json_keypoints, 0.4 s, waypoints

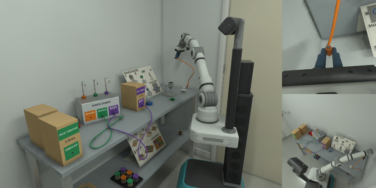R 384 -605 1153, 39 -20 -90, 46 89 0, 15. Base. Camera 92 1397 1370, 32 -90 -29, -95 -32 -4
{"arm": {"points": [337.4, -580.6, 1260.5, 376.0, -619.9, 1152.6, 392.0, -589.3, 1152.6]}, "base": [0.0, 0.0, 0.000]}

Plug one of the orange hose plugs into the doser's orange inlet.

{"arm": {"points": [248.3, -519.7, 1375.0, 289.2, -572.3, 1274.7, 302.9, -557.8, 1274.7]}}
